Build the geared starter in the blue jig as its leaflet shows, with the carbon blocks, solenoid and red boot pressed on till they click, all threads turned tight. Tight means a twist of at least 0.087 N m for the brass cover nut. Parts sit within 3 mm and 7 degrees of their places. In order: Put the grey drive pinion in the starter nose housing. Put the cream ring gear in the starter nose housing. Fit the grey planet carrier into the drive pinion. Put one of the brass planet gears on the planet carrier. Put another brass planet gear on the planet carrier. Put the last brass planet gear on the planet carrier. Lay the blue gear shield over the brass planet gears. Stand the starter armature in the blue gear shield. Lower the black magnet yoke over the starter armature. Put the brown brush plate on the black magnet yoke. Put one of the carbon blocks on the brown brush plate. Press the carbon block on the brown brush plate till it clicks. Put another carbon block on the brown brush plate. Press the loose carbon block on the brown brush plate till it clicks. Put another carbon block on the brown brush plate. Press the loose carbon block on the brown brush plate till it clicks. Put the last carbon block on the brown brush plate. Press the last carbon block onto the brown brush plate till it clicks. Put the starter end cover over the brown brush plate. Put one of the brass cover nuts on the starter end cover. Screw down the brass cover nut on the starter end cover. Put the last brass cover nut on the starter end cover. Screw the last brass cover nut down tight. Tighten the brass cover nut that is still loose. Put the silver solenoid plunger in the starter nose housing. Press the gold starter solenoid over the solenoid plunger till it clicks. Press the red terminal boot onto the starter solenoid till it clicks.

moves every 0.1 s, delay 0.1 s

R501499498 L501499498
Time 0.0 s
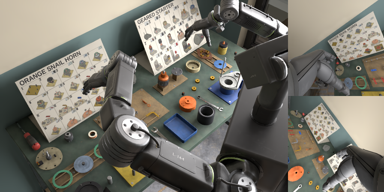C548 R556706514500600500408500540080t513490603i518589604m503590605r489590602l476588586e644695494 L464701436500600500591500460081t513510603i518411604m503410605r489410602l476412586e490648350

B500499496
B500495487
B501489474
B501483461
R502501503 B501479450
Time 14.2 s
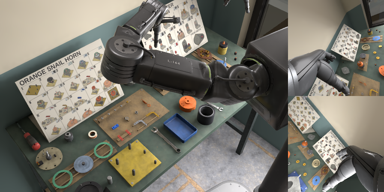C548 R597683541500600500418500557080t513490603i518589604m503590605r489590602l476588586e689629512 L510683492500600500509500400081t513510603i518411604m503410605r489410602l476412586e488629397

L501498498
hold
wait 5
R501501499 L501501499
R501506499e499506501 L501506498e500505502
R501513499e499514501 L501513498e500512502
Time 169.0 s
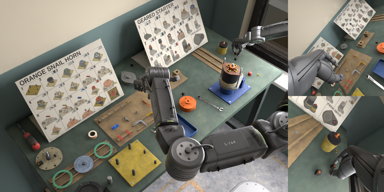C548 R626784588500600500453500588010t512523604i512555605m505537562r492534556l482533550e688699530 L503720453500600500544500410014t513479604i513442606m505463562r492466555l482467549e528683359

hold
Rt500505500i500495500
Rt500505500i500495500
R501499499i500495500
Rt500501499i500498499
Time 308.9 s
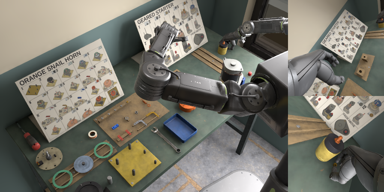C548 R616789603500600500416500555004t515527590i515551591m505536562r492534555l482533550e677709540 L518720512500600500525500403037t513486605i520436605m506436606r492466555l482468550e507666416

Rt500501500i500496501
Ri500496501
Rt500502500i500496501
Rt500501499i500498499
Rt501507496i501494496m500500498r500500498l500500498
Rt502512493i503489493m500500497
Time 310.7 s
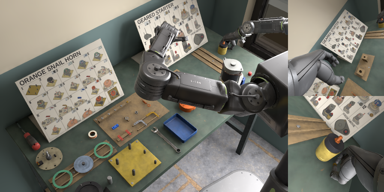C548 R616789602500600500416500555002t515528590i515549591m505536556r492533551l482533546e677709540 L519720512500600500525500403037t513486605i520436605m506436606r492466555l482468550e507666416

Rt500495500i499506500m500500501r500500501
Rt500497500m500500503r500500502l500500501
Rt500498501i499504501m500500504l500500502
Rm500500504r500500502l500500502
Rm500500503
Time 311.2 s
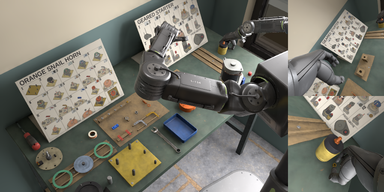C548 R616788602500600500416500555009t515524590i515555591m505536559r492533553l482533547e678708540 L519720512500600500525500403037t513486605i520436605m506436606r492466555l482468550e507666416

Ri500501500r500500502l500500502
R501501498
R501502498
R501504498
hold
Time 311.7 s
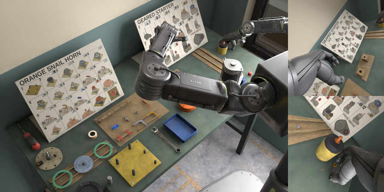C548 R616789602500600500416500555010t515523591i515556591m505536562r492533555l482533550e677709540 L519720512500600500525500403037t513486605i520436605m506436606r492466555l482468550e507666416

R501503498
hold
hold
Rt500505500i500496501
hold
hold
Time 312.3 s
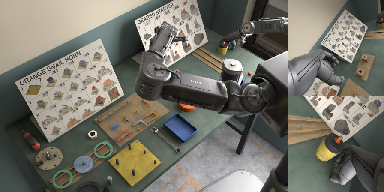C548 R616789602500600500416500555006t515526590i515554591m505536562r492533555l482533550e677709540 L519720512500600500525500403037t513486605i520436605m506436606r492466555l482468550e507666416

Ri501496501
Ri501496501
Ri500496501
Rt500501501i500496501
Rt500503501i500498501
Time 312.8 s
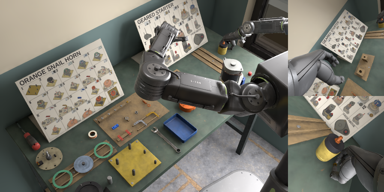C548 R616789602500600500416500555001t515528590i515549591m505536562r492533555l482533550e677709540 L518720512500600500525500403037t513486605i520436605m506436606r492466555l482468550e507666416

Rt501504498i501496498l500500499
Rt501509495i502492495m500500498r500500498l501500498
Rt502513492i503487492m500500497
Rr500500497l501500498
R501502498t501514493m500500497l501500498
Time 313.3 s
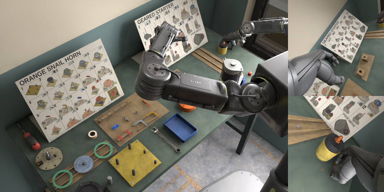C548 R616789602500600500416500555000t515529590i515548591m506536559r492533553l483533548e677709540 L519720512500600500525500403037t513486605i520436605m506436606r492466555l482468550e507666416

Rm500500497r500500498
Rt502514492r500500498l500500498
hold
Ri503487492m500500497r499500498l500500498
hold
hold
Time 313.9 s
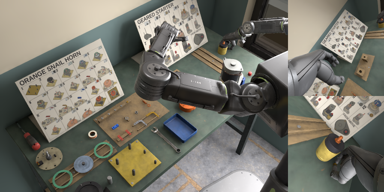C548 R616789602500600500416500555000t515529590i515548591m506536555r492533550l483533545e677709540 L519720512500600500525500403037t513486605i520436605m506436606r492466555l482468550e507666416

R501499498m500501499r500501498l500501499
R501494498
R501488499
R501480499
R501466499t501514492m500501499r500501499l500501499e509474505
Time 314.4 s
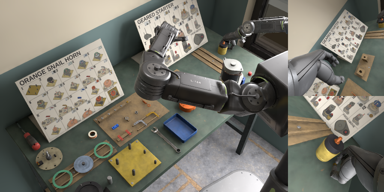C548 R616788602500600500416500555000t515530590i515548591m506537553r492534548l482534544e678708541 L518720512500600500525500403037t513486605i520436605m506436606r492466555l482468550e507666416

R501452498e513466506
R501440498e514459506
R500434497e517459502
R499432492e516458500 Le500500503
R497435485r499501500e516459498
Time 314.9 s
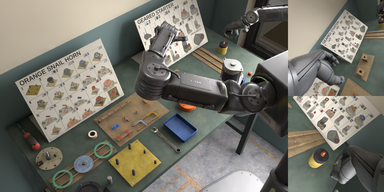C548 R616766602500600500416500555001t514530590i515548591m506538553r492535547l482535543e686690542 L519720512500600500525500403037t513486605i520436605m506436606r492466555l482468550e507666416

R491446469
R486461453e516467494
R482475441500500499500e514477494
R481484436e510483495
R480488434
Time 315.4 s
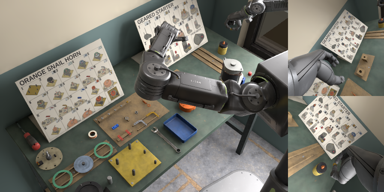C548 R612747586500600501416500555001t514530590i515548591m506538553r491535547l482535543e693676540 L519720512500600500525500403037t513486605i520436605m506436606r492466555l482468550e507666416

R479490433
R479491432500499500500
R479491432
R479491433
R479492433500500500500e479493504
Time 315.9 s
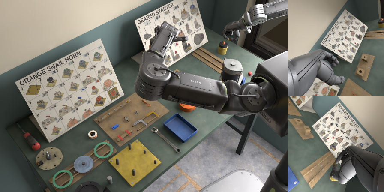C548 R603743558501600502416500555001t514530590i515548591m506538553r491535547l482535543e692673540 L519720512500600500525500403037t513486605i520436605m506436606r492466555l482468550e507666416

R480492433
R481492436
R484493446
R488495458
R493496474
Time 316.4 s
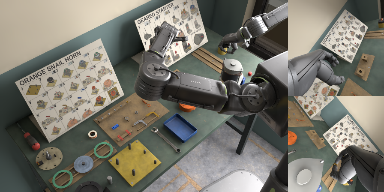C548 R594740532501600502416500555001t514530590i515548591m506538553r491535547l482535543e681671541 L518720512500600500525500403037t513486605i520436605m506436606r492466555l482468550e507666416

hold
R500499496
hold
hold
hold
hold
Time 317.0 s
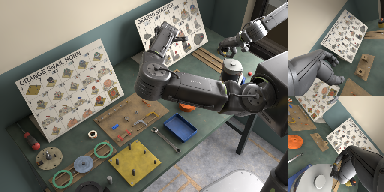C548 R593739527501600501416500555001t514530590i515548591m506538553r491535547l482535543e679670542 L518720512500600500525500403037t513486605i520436605m506436606r492466555l482468550e507666416

R501500500
hold
hold
R502500499
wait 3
R501501499
R501503499
R501505499
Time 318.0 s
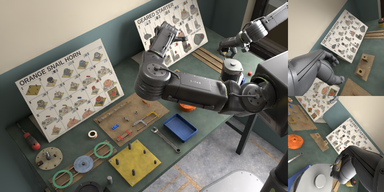C548 R593740527501600501416500555001t514530590i515548591m506538553r491535547l482535543e679671542 L518720512500600500525500403037t513486605i520436605m506436606r492466555l482468550e507666416

R501506499
hold
hold
R501501499
hold
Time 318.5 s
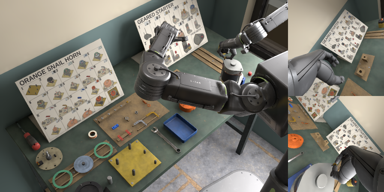C548 R593742527501600501416500555001t514530590i515548591m506538553r491535547l482535543e679672542 L518720512500600500525500403037t513486605i520436605m506436606r492466555l482468550e507666416

hold
hold
R501501499
R501502500t501511495i502489494
R501502500t501504498i501496498
R501501499t500499500i499500500
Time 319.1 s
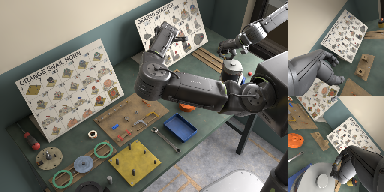C548 R593742528501600501416500555001t514530590i517548592m506538553r491535547l482535543e678673542 L518720512500600500525500403037t513486605i520436605m506436606r492466555l482468550e507666416

Rt500498500i498501500
Rt500497500i499502500
Rt500497500i500503499
Rt500496500i500505499
Ri499504500m500500501r500500501l500500501
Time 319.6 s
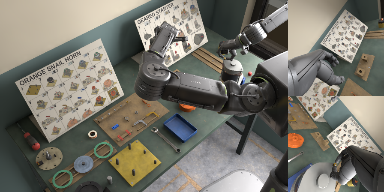C548 R593743527501600501416500555005t514527590i515551591m506538553r491535547l482535543e678673542 L518720512500600500525500403037t513486605i520436605m506436606r492466555l482468550e507666416

Rm500499504
Rm500498506r500499505l500498504
Ri500501500m500498506r500500504l500499503
Rm500500506r500499503l501498503
Rr500500502l501499502
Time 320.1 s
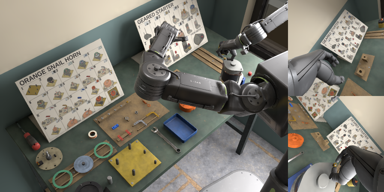C548 R593743527501600501416500555008t514524590i515554591m506536559r491535552l481533546e678673542 L518720512500600500525500403037t513486605i520436605m506436606r492466555l482468550e507666416

Rl501499502
Rr500500502
Rl500500501
Rr500500502l500500501
R501500499500488499500t500501500i500499500r500499502e505494499
R501500499500468498500t501504499i501496499m500500499r500499500l500501500
R501499499499452498500t500501500i500499500m500500501r500500501l500501501
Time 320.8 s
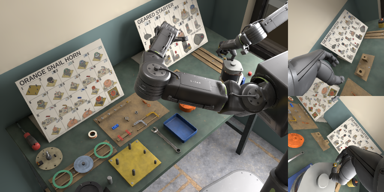C548 R593743527501600501415500552009t514524590i515555591m506537562r491534555l482532549e679672542 L518720512500600500525500403037t513486605i520436605m506436606r492466555l482468550e507666416

R501499499499448499500t501505498i501496498m500500499r500500499l501501500e506478494
R499498500499449501500t500499500i500499500m500500501r500500501l501500501e502488497
R498497501499450501500t500503499i500495499m500500499r500500499l501500499e502516503
R498497501498449501500t499498501i499501501m500500501r500500501l500500501e503541508
R500498499497454501500t500502501i500497501
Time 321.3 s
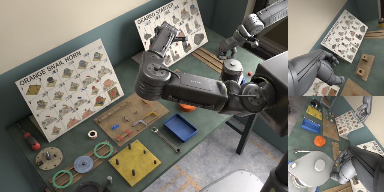C548 R593743527503600503401504484004t515527589i515551591m506537562r491534555l482533550e682668541 L518720512500600500525500403037t513486605i520436605m506436606r492466555l482468550e507666416

R501499498498469502500t500503501i500497501l500500501
hold
R501499498500496501500t500504500i500500499
R501499499500507500500t500501500i500498499r500500499
R502500499500520500500t501503498i501496498m500500498r500500498l500500498
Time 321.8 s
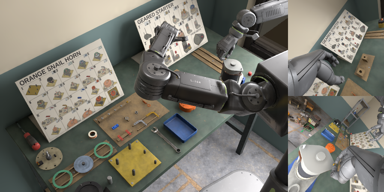C548 R593742527501600502416502445001t514530591i515549592m506537562r491534556l482533550e682679543 L518720512500600500525500403037t513486605i520436605m506436606r492466555l482468550e507666416

R502500499501532500500m500500497r500500497e505476496
R502500499501538500500t501504498i501495498
R502500499501540501500i501494498m500500497r500500498l500500498
R502500498500541501500t501505498i501494497m500500497r500500498
R502500498500542502500i501493497r500500498l501500498
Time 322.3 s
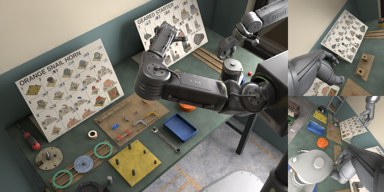C548 R593742527503600502401503490000t515530590i516549592m506537559r491534553l482533548e683669541 L518720512500600500525500403037t513486605i520436605m506436606r492466555l482468550e507666416

R501500499501542502500t501506497i501492496m500500498r500500498l501501498
R501500499502543502500t501507497m500500498r500501498e488511504
R501500499502543502500i502491495m500500498l500501498
R501500499501542501500t501508496i502490494m500500498r500501498
R501500499501542501500e468503502
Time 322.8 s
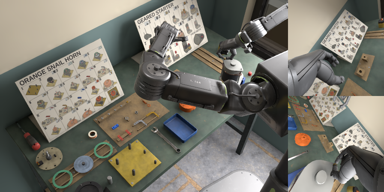C548 R593742527502600501410501544000t514530590i515549592m506537556r492534550l482534545e680673542 L518720512500600500525500403037t513486605i520436605m506436606r492466555l482468550e507666416

R501500499501542501500t502509496i502489494m500501498r500501498l500501498e461491499
R501500499501542501500e453478493
R501500499501542501500e450468488
R501500499501542500500e447464482
R501500499502536500500r500501499e453467480
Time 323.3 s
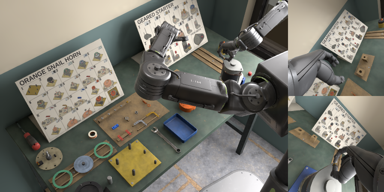C548 R593742527501600500458500591000t514530590i521547592m506538553r492535548l482535543e660665539 L519720512500600500525500403037t513486605i520436605m506436606r492466555l482468550e507666416

R501500500502524499500e467476484
Rt502505498i497493496e481484489
Rt501500500i499500500r500499501e490488492
R502501500500491500500t500499500i500501500e499485493
R503501500499471500500t500498500i501502500
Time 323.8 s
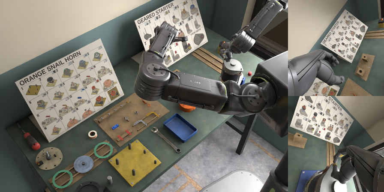C548 R593742527502600501483499599000t513530590i520547592m506538553r492536548l482535543e651656534 L518720512500600500525500403037t513486605i520436605m506436606r492466555l482468550e507666416

R503500501499453499500t500497500i501503500
R502500501499443499500t500497500i501503500e557513516
R502499500499439499500t501495500i499506500m500499504r500499503l500499503e564526518
R501499500499438500500t501497501i496505500m500500505e562531515
R501499501499439500500i495504500l501498505e549523508
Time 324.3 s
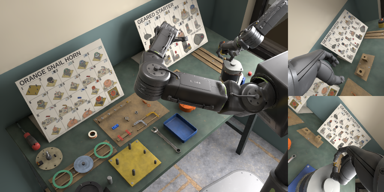C548 R593743527503600501430502571005t513527590i521551592m506538554r492535549l482535543e667658538 L518720512500600500525500403037t513486605i520436605m506436606r492466555l482468550e507666416

R500499501499443501500m500500505r500500502l500499503e532510502
R500499500499448501500i497500500l500500502
R498498501499453502500m499499504r500500502l500500501e506501500
R497497501499457502500l500500501e508524506
R497497500499458502500t501501500i500498500r500500503l501499502
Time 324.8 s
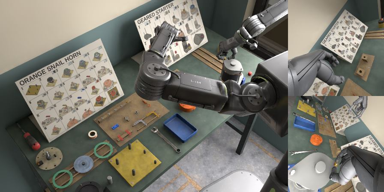C548 R594743527504600502400504497009t514525591i515555592m506537561r492534552l482534548e679661539 L519720512500600500525500403037t513486605i520436605m506436606r492466555l482468550e507666416

R500498499498453501500t501502499i500497499
R501499498498447500500t500501500i500499500
R501499497498456501500t500502499i500497499
Rt500500501i499500500
Ri499500500
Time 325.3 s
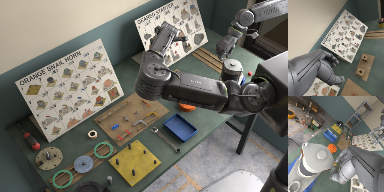C548 R593743527502600502427502432006t515526590i515553591m505537562r492534555l482533550e678680543 L519720512500600500525500403037t513486605i520436605m506436606r492466555l482468550e507666416

R501499498500497500500t500499500i500501500
hold
hold
hold
R501500500500487500500t500504500i500496500
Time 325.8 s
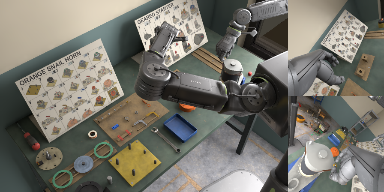C548 R593742527501600501430502428007t514525590i515553591m505537562r492534555l482533550e678680543 L518720512500600500525500403037t513486605i520436605m506436606r492466555l482468550e507666416

R501500500500476500500t500505500i500495500e484506501
R500500500500479500500
R500500499500492500500i501495500
R501499499500512500500t500497500i501495500
R503499499500528500500t500501498i500497498
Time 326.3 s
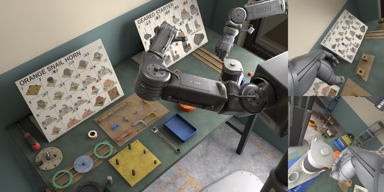C548 R592743527501600501443502418001t515529591i516548592m505537562r492534555l482533550e675681543 L518720512500600500525500403037t513486605i520436605m506436606r492466555l482468550e507667416

R503500499501539500500t501506497i501495496m500500497r500500498l500500498
R503500500501544501500t501509496i501492494e519474495
R502500500501546501500i502491494r500500497
R502500500501546501500t501508497i502489494m500500497l501500498e506465493
R502500499500545501500r500500498e504479495
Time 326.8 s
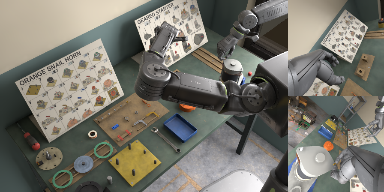C548 R593743527503600502406504466000t515530589i515549592m505537559r492534552l482533548e681670541 L518720512500600500525500403037t513486605i520436605m506436606r492466555l482468550e507666416

R502500498500545502500m500500497r500500498l501500498e506498499
R502500498500546502500m500500497r500500498l500500498
R502500499501547502500
R501500499501547503500m501500498r500500498l500500498
R501499499502546503500
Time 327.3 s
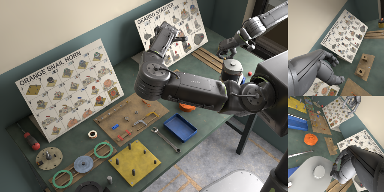C548 R593743527503600501403503525000t515530589i515549592m505537555r492534550l483533545e682670541 L518720512500600500525500403037t513486605i520436605m506436606r492466555l482468550e507666416

R501500499501546502500m500501498r500501498e472503503
R501500499501546501500e461492500
R501500499501546501500e452478495
R501500499502544501500e449471490
R501500499502532501500r499501499l500501499e460475490
